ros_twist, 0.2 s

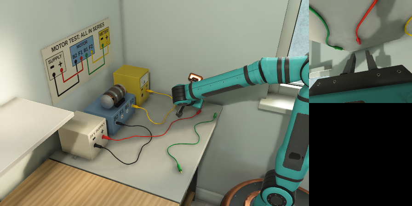R 498 -224 62, -21 -75 -63, 96 -27 0, 30. Camera 270 1042 854, 29 -80 -52, -94 -34 0

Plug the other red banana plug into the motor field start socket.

twist: {linear: {x: -0.009, y: -0.044, z: -0.099}, angular: {x: 0.00, y: 0.01, z: -0.06}}
gripper: {position: 0.030}
